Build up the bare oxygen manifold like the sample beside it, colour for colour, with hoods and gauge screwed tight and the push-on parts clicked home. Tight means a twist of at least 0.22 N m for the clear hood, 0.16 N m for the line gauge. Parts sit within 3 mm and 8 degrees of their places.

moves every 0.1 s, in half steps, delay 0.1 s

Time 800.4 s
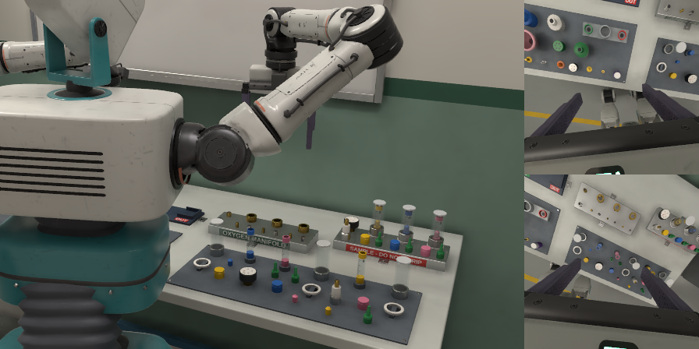C520 R511595557500600500600500491128e546526491 L417611555500600500600500491128e342554550

R522498491502508499500e505498479
R528498488502510499500e505498475
R533500486502514499500e511504472
R539500483502516499500e513506467
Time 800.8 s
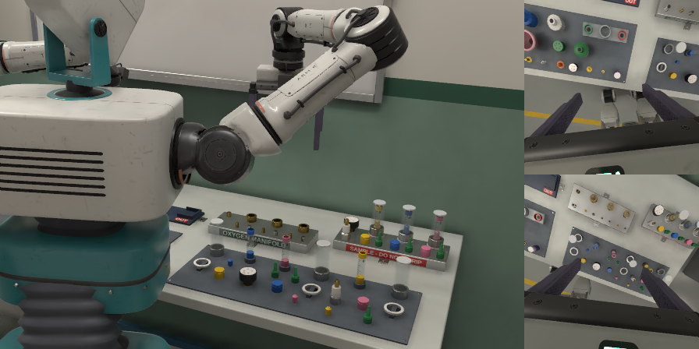C520 R517594555500600501599500484128e548527485 L416611555500600500600500491128e342554550

R541502480502518499500e513506462
R542504477503518501500e514510460
R543508474503520501500e515514459
R544510471503522501500e516518456
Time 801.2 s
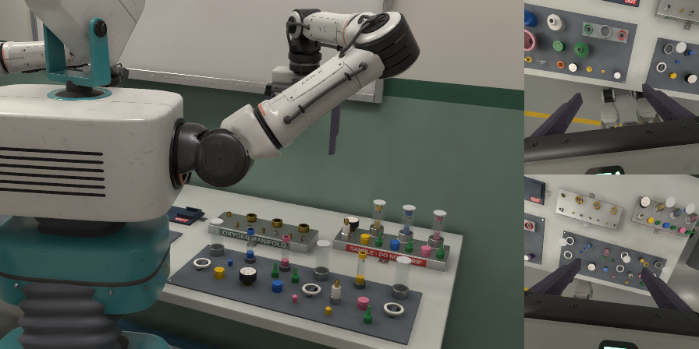C520 R526595550500600504595501470128e551530476 L416611555500600500600500491128e342554550

R540514469502522504500e516522456
R536520469501522506500e516526456
R531524469501522506500e517532458
R522530469500520509500e518536460
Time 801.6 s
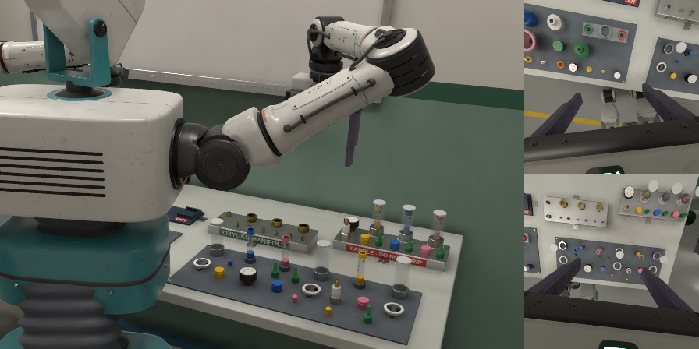C520 R534599544497600506589505454128e555536466 L417611555500600500600500491128e342554550

R514534471500518509500
R506538472498518510500
R497542477499516512500e517552476
R487544482500512513500e518558482
